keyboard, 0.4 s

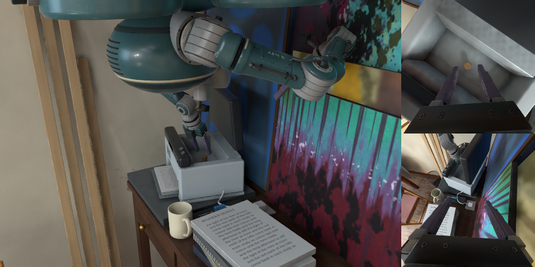R 253 337 1146, -45 75 48, 80 10 59, 80. L -8 635 1418, 24 92 32, 81 0 -59, 46. Camera 796, -1 37 93, 100 3 0

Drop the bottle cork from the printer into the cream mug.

L> d4 f24 w6 x31
